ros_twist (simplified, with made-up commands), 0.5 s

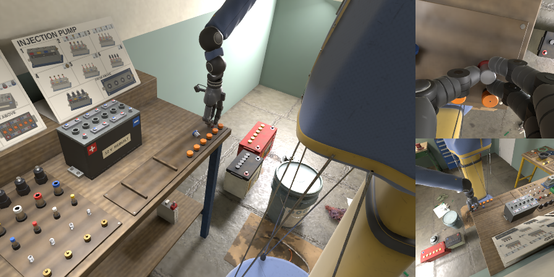R 529 -283 859, -1 -5 -100, -2 -100 5, 7, tips 0 -16 176, 15 14 178, -15 13 178. Base. Camera 167 704 1565, 28 -74 -61, -91 -41 9

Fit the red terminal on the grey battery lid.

twist: {linear: {x: 0.071, y: 0.136, z: 0.105}, angular: {x: 0.00, y: 0.00, z: 0.00}}
gripper: {position: 0.000}
thumb: {thumb_x: 0.000, thumb_y: 0.000, thumb_z: 0.000}
index: {index_x: 0.000, index_y: -0.003, index_z: -0.002}
middle: {middle_x: 0.000, middle_y: 0.000, middle_z: 0.000}
cmd_vel: {linear: {x: 0.000, y: 0.000}, angular: {z: 0.000}}
